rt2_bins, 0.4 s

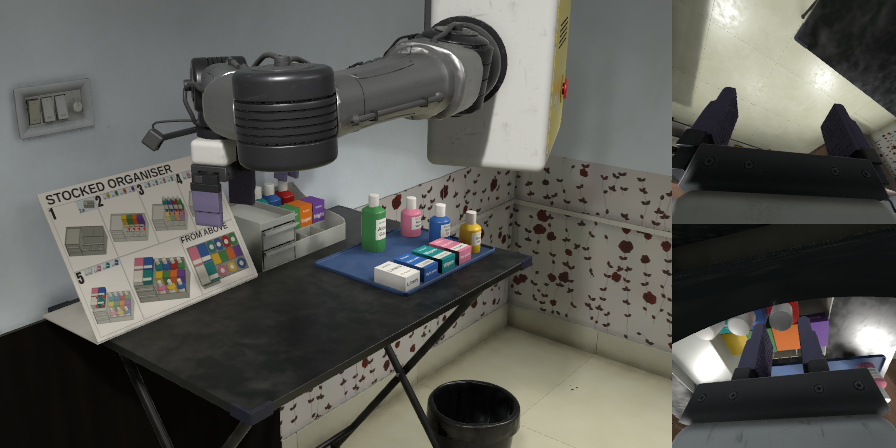R 585 -499 911, 13 -4 -99, -38 -93 -1, 31. L 331 342 1109, 0 0 -100, 0 -100 0, 94. Base. Camera -176 1343 1467, 31 -89 -33, -95 -32 -1

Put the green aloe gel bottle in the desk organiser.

0 65 142 138 128 128 128 145 128 128 128 128 128 128 0 128 128 128
